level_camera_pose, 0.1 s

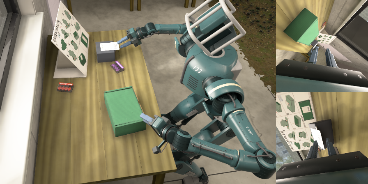R -77 1027 1380, -87 48 -14, 47 88 10, 28. L 57 914 712, -64 28 71, -45 -89 -6, 25. Base. Camera 1111, 2 73 69, 100 -3 0
R481757595413548486547588510028 L514728428436528571455411494025 B500500500

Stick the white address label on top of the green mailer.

R478757595413548486547588510012
